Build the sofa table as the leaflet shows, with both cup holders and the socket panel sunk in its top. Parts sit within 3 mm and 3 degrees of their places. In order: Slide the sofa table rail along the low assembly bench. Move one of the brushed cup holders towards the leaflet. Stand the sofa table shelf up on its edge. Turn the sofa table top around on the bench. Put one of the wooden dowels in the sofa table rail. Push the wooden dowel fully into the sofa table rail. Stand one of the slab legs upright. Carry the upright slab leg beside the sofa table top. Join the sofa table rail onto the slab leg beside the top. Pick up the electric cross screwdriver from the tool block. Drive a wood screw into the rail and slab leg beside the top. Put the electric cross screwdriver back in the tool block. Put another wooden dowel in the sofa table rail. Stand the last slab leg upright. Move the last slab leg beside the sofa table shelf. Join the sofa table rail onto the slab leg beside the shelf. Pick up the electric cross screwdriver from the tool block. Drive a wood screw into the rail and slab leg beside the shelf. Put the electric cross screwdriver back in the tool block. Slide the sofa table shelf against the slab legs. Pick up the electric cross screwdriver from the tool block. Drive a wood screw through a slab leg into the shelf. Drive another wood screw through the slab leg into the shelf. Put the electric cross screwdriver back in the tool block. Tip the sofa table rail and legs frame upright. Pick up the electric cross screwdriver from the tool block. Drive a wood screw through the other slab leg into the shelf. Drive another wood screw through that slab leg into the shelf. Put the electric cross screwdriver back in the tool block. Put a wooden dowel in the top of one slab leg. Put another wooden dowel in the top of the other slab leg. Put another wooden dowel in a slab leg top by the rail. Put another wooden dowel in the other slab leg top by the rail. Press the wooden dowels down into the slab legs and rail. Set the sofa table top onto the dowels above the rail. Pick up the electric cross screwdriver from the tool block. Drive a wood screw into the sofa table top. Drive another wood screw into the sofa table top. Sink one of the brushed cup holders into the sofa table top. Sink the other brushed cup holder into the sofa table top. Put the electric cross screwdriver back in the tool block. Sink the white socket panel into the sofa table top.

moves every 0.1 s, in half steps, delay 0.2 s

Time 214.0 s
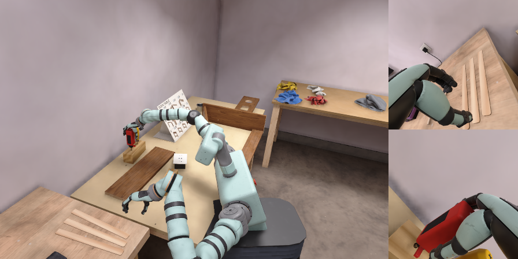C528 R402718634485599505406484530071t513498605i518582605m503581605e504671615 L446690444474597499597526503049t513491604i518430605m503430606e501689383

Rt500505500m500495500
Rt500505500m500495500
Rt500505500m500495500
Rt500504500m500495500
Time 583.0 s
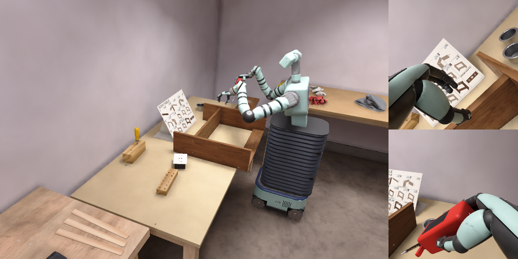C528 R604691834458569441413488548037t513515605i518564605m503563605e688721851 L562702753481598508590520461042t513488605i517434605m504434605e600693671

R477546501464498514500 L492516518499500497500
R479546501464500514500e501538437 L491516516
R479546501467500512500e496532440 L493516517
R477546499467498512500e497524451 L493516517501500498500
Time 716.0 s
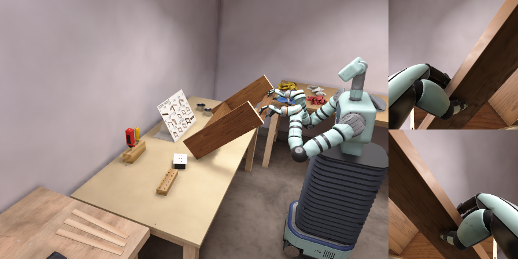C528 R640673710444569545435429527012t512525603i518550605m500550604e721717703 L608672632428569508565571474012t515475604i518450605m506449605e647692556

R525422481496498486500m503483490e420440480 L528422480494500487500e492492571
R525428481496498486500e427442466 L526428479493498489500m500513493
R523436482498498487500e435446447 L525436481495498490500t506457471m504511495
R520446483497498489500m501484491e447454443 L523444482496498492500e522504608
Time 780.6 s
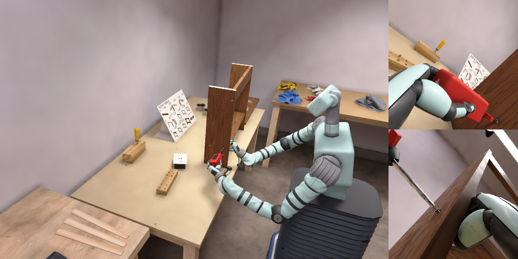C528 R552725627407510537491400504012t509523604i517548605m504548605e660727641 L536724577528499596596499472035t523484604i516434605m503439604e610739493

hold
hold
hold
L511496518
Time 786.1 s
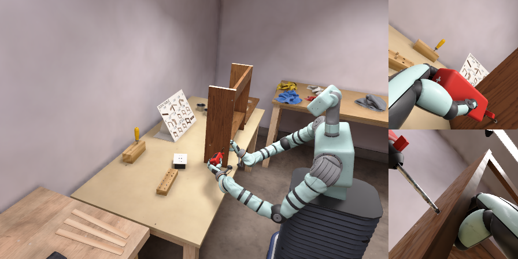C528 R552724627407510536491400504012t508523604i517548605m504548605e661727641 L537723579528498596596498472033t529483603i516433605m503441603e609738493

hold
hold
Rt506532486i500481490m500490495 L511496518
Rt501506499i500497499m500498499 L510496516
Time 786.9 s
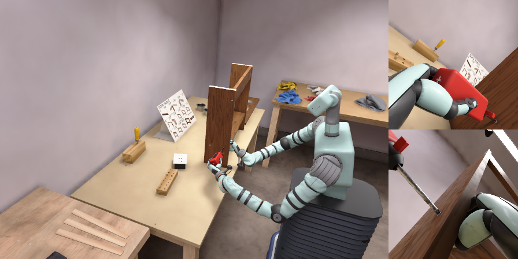C528 R552724627407510536491400504016t507521604i516549605m503549605e661727641 L537724579528498596596499472033t529483603i516433605m503441603e609738493

Rt502496499i500508500m500507500 L492496472t494475493i500506500m500508498
R503496499t504492499i501516500m500512500 L488496467t501475493m500511497
Rt503489500i502522499m500515500 L491496470t504475493
R503496499t502493500i502519498m500511500 L495494477t505475492m501512497
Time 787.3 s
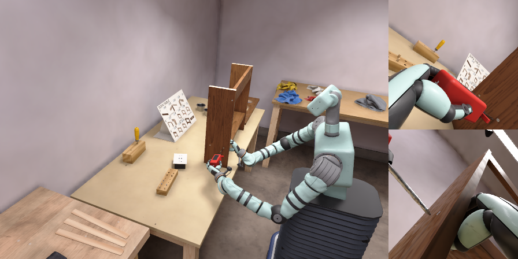C528 R552724627407510536491400504021t509519604i516552605m504553605e661727641 L536724576529500596596500471036t518484604i517433605m503437605e609738491

Ri502513498 L499494489
Rt501500500
Ri501502500m500501500 Lt502476492i500507500
Ri501499501
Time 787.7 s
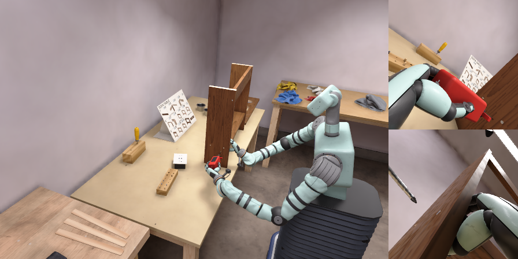C528 R552724627407510536491400504049t512510604i518575604m504568605e661727641 L534724571529500596596500471035t523483604i516433606m503438605e608737488

R503496497i500497501
R509498497i500495501 L501496496t501476493m501509498
R520498498i500495501 L500496494
R534498498500498500500i500495501 L501494490
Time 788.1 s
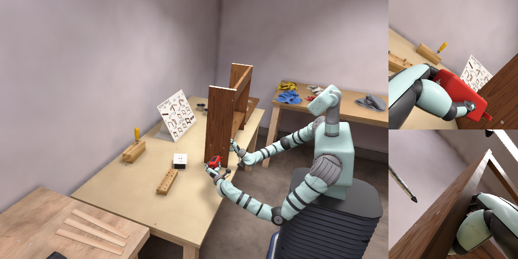C528 R552724627407510536491400504050t513510604i519576604m504568605e661727641 L534724571529500596596500471034t525483604i516433606m503439604e608737488

R546500500i499496501e531500521 L506488487t501476492i500507499
R557500499 L519478479
R564498498 L535466471
R567496494 L552454464
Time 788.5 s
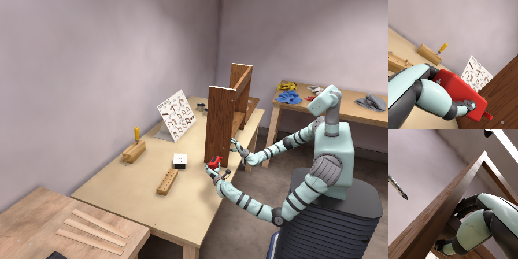C528 R559725627407510535490401504047t513510604i518570605m504568605e667728644 L534723569529500596596500471034t527483604i516433606m503440604e608738487

R564498491 L560448463
R551498493 L552456470
R532498498 L533470481
R515498499500498500500 L515484492
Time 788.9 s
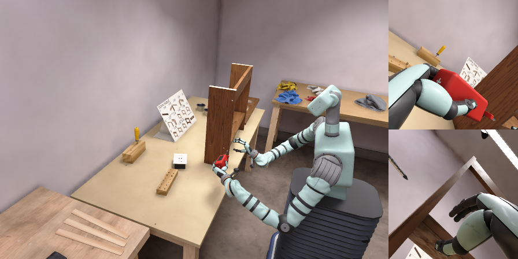C528 R573725626407511535490401504046t513510604i518569606m504568605e679729648 L544715562528500596596500472033t528483604i515434605m503440604e613739476

L505492497
hold
hold
R505496497 L499496497497500503500
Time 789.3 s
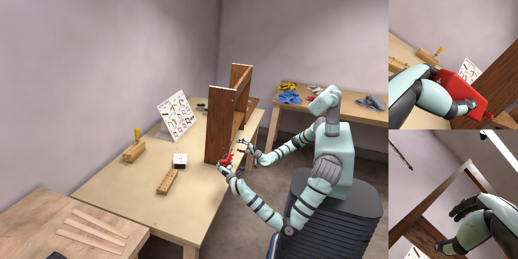C528 R577725625407511534490401504046t513510604i518569606m504568605e682729649 L548711560528500596596500472033t528483604i515434605m503440604e615739472

R508496496 L490494497494500504500
R509496492 L483494494489500509500e479490501
R513496487500498500500 L477494493484500512500
R518498485e503498503 L470492490479500514500
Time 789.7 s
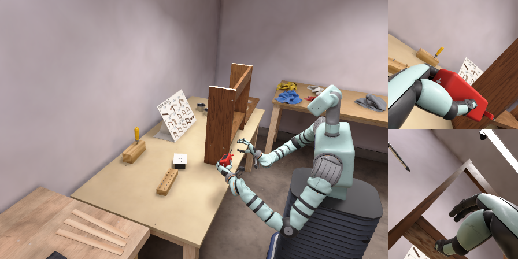C528 R578725625407510534490401504046t513510604i518569606m504568605e683729649 L547711559529503596596501471033t528483604i515434605m503440604e614738472

R520498483500498500500 L464490488473500519500
R521496480500496500500 L460490487470500520500
R523496480 L457488484470500520500
R523496480501496503500 L457488482469500519500
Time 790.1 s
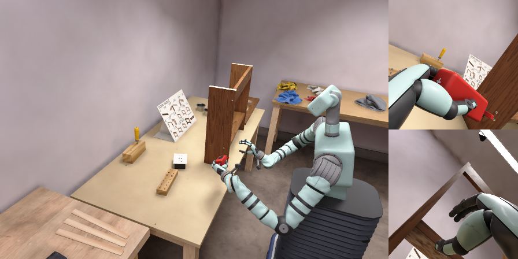C528 R581725622406511533490401504046t513510604i518569606m504568605e684729649 L540711557528522594595507470033t528483604i515434605m503440604e606733470

R524498478 L456488481469500517500
R524498478500496500500 L454484479469498517500t499477493i500506500m500508497
R523496480 L455482477469498517500
R526496479499498502500 L456480475467498517500
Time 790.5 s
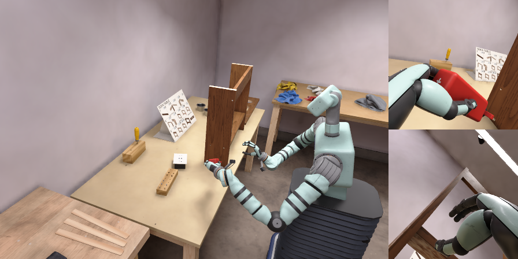C528 R586725617405510531490401503046t513510604i518569606m504568605e687730649 L530711553523547585593514467033t528483604i515434605m503440604e595723467

R526498479499496502500 L456478475468498515500
R524496478500496500500 L454476473468498515500
R524498476500496500500 L454476468466498514500e467452512
R526498477500496500500 L454472466467496512500
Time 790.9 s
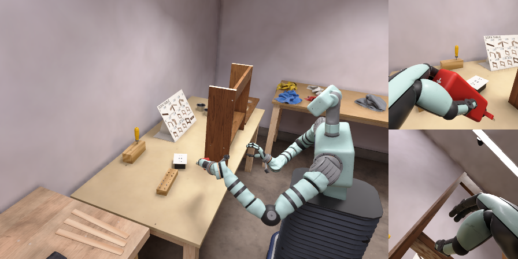C528 R591725612405510528490401503046t513510604i518569606m504568605e690731648 L519708548515569571592517464033t529483604i515434606m502441604e587712466

R526496477502496501500e506500502 L454470466467496510500
R529496476501496503500e504500501 L455468462465496510500
R529498476499496502500 L456466461463496509500
R527498475500496500500 L459462459464496507500
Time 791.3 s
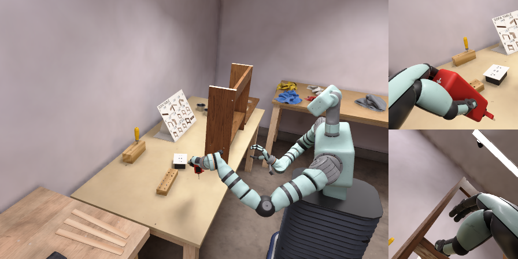C528 R596725607404511526490401503046t513510604i518569606m504568605e693732647 L507704540507586551591515462033t529483604i515434606m502441604e580701468

R527496475500496500500 L463462459467496506500
R526496479500496500500 L467466464472496503500
R522496484 L474472471476498503500
R514498488500498500500 L483478480482498503500
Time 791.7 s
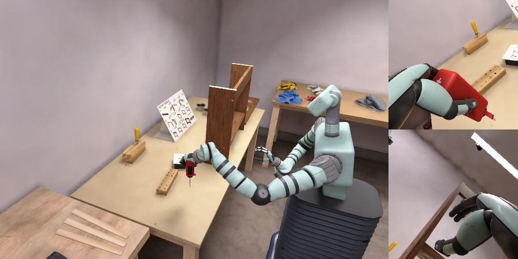C528 R602725601403510523490401503046t513510604i518569606m504568605e695732646 L497698530501597526591509461033t529483603i515434606m502441604e574688472

R509498492 L492484487489498501500
R506498496499498502500
L503494499
R502496501 L504494501499500502500
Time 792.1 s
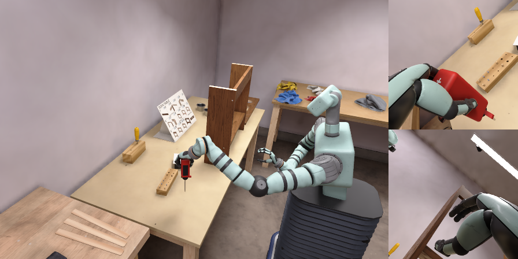C528 R605725598403511521489401502046t513510604i518569606m504568605e697733646 L492694524500599512592505461033t529483603i515434606m502441604e572681476

hold
hold
hold
hold
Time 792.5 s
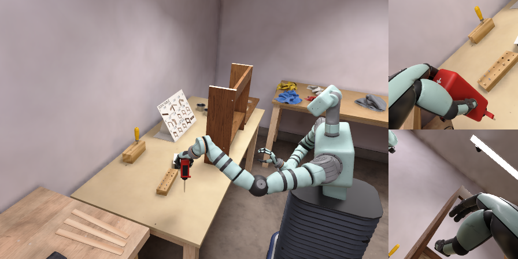C528 R605725598403510521490401503046t513510604i518569606m504568605e697733646 L492694524500599512592505461033t529483603i515434606m502441604e572681476

hold
L506494502
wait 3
B504500498
B514501491
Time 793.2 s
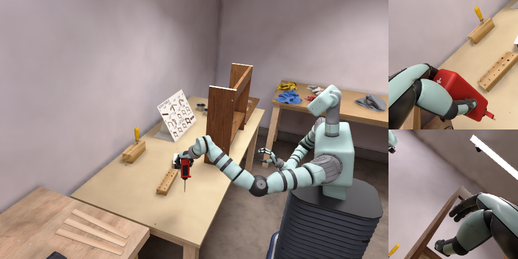C528 R605725598403510521490401503046t513510604i518569606m504568605e697733646 L492694524500599512592505461033t529483603i515434606m502441604e572681476

B528502482
R494502504 B541503475
B549503471
B550502470
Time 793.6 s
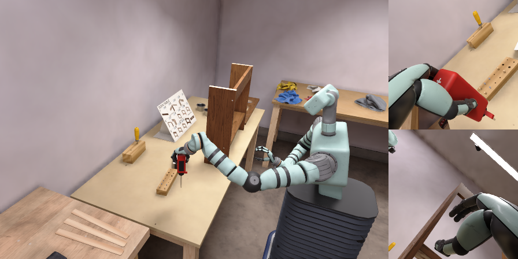C528 R600725604404510525491400503046t513510604i518569606m504568605e694733648 L484694534500599512590505458033t529483603i515434606m502441604e564681482

B545502472
B535502478
B522502486
hold
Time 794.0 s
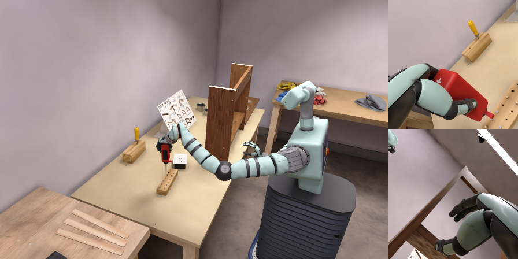C528 R585726620406511533490401504046t513510604i518569606m504568605e684733654 L463695561502599511586504450033t529483603i515434606m502441604e540682500

hold
hold
hold
hold
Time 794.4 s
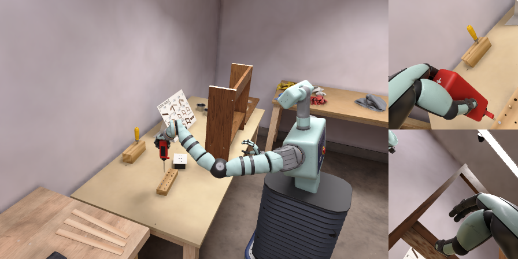C528 R585725621407510534491400504046t513510604i518569606m504568605e682733656 L462694564501599512586505448033t529483603i515434606m502441604e534682505

hold
hold
hold
L506510500
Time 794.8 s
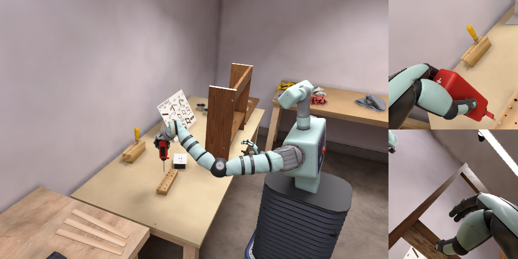C528 R584725622407510534491401504046t513510604i518569606m504568605e682733656 L461695565502599512586505448033t529483603i515434606m502441604e534681506

L503528503
L503534505
L503530503
L504514501
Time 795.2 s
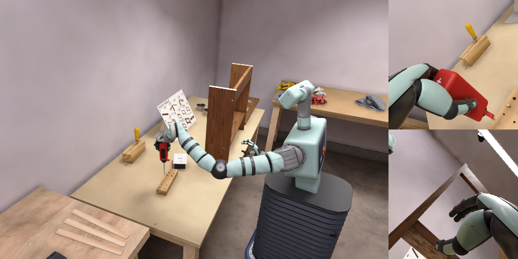C528 R584725622407510534491401504046t513510604i518569606m504568605e682733656 L462698565501599512586505448033t529483603i515434606m502441604e534684505

hold
hold
hold
L503498499
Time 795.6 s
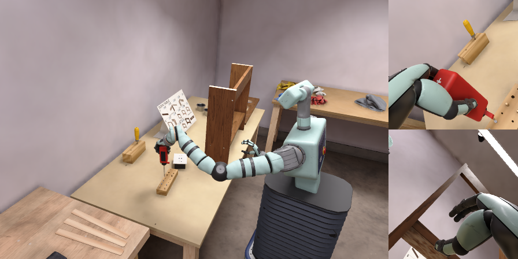C528 R584725622407510534491401504046t513510604i518569606m504568605e682733656 L462703566501599512586505448033t529483603i515434606m502441604e534686505

L501504498
L501508496499500502500
L501510496
L501508496
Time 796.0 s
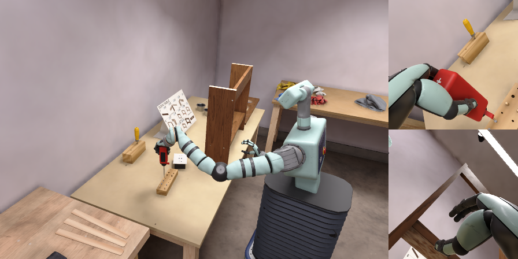C528 R584725622407510534491401504046t513510604i518569606m504568605e682733656 L461705565501599512586505448033t529483603i515434606m502441604e535687505

L501506498
L503500499
hold
hold
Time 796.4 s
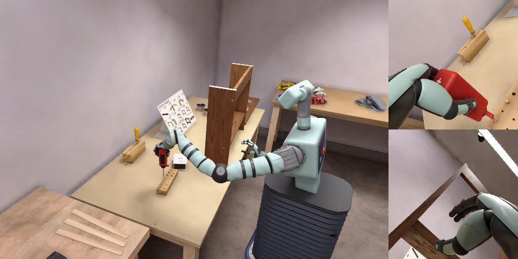C528 R584725622407510534491401504046t513510604i518569606m504568605e682733656 L461708565501599511586505448033t529483603i515434606m502441604e535688504

L504496499501500503500
L504498501
L502498501
L502500501
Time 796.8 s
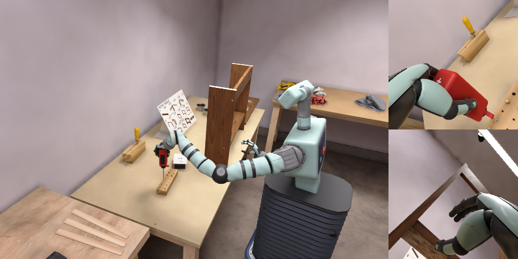C528 R584725622407510534491401504046t513510604i518569606m504568605e682733656 L461708565500599512585506448033t529483603i515434606m502441604e535689504

L504500499
L504500499
L503502499
hold
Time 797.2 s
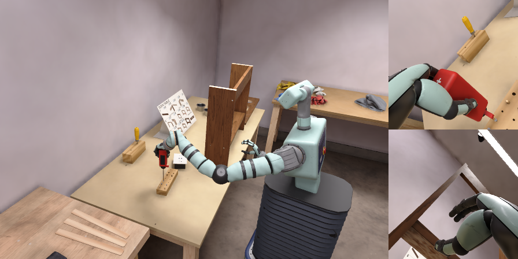C528 R584725622407510534491401504046t513510604i518569606m504568605e682733656 L461709565500599512585507448033t529483603i515434606m502441604e535689504

hold
L502498501
L502492501
L504482499
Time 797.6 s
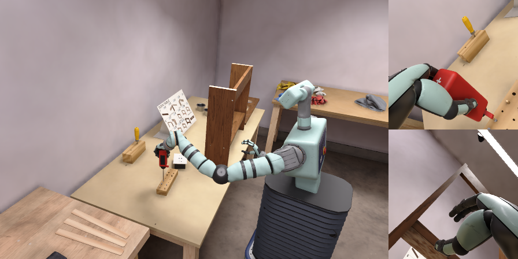C528 R584725622407510534491401504046t513510604i518569606m504568605e682733656 L461709565500599512585507448033t529483603i515434606m502441604e535689504

L504472499
L504464499
L504464499
L504462499
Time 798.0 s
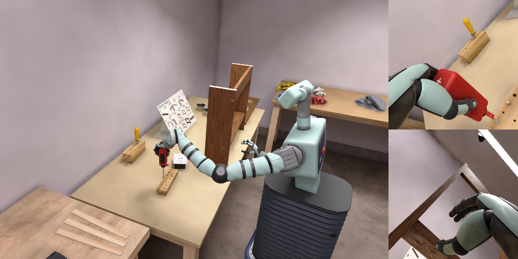C528 R584725622407510534491401504046t513510604i518569606m504568605e682733656 L461706565500599512585506448033t529483603i515434606m502441604e535688504

L503460499
L502456501
L504450501
L506458500
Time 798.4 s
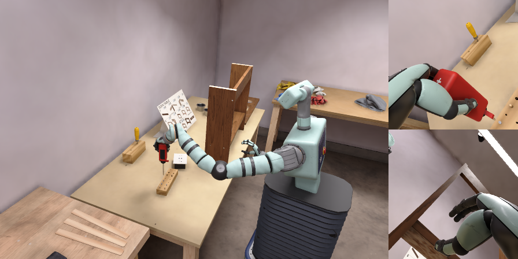C528 R584725622407510534491401504046t513510604i518569606m504568605e682733656 L461698565500599512585506448033t529483603i515434606m502441604e534684505

L504470499
L503480499
hold
hold
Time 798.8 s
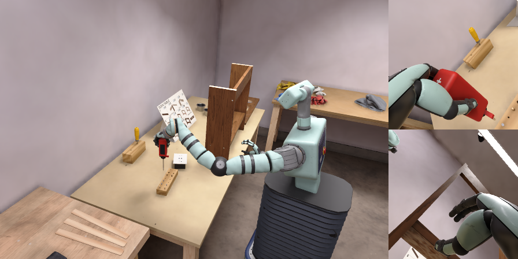C528 R584725622407510534491401504046t513510604i518569606m504568605e682733656 L461691565500599512585506448033t529483603i515434606m502441604e533680506

hold
L504506501
L504520501
L504536501
L503544499
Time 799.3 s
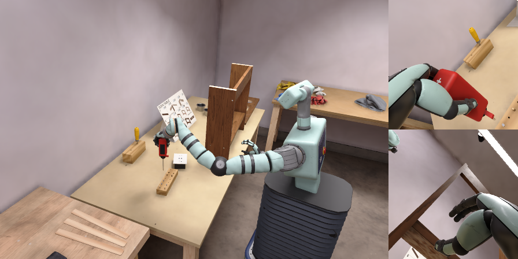C528 R584725622407510534491401504046t513510604i518569606m504568605e682733656 L461692565500599512585506448033t529483603i515434606m502441604e533680506

L503538499501500498500
L504524499t497477494i500506500m501507498
L504510499
hold
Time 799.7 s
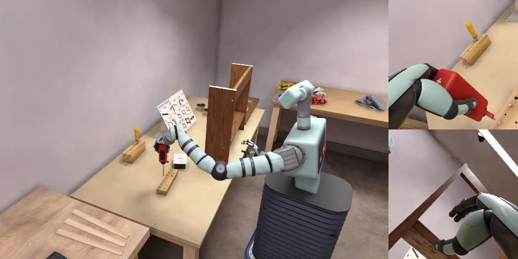C528 R584725622407510534491401504046t513510604i518569606m504568605e682733656 L461702565501599512585506448033t529483603i515434606m502441604e534686505

hold
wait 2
L504496501
L504500501
L504506499
